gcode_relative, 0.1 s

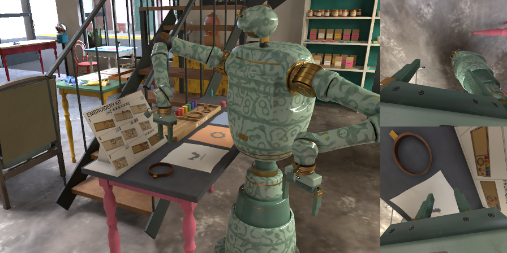R 399 -244 946, -1 0 -100, 24 -97 0, 49. L 259 402 891, 0 0 -100, 0 -100 0, 110. Base. Camera 1079 997 1520, -52 -78 -35, -83 55 -2

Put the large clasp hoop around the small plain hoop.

T1 G91 G1 X-0.4 Y-0.3 Z0.1 A0.1 B-0.1 C0.0 S49.0
M100 (base) 4.1 1.9 0.8
